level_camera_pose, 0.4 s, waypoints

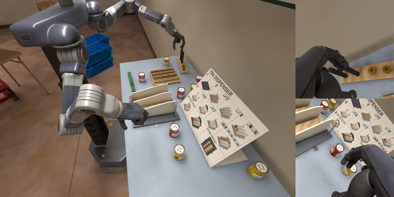R -82 474 351, -1 100 0, 86 1 51, 59, tips 15 10 124, 24 83 125, 7 83 125, -10 40 66, -21 39 59. L 221 528 1129, 0 100 0, -93 0 -37, 49, tips 15 -15 124, 23 -79 125, 6 -79 125, -10 -40 66, -22 -39 60. Base. Camera 720, -4 69 72, 100 5 0
R480618338499600500586501551059t500500500i500500500m500500500r500500500l500500500 L555632532500600500407500463049t500500500i500500500m500500500r500500500l500500500 B500500500

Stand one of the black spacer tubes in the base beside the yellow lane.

R480619338499600500586501551060i500501500m500501500l501499499 L568635559500600500409500458049r500500499
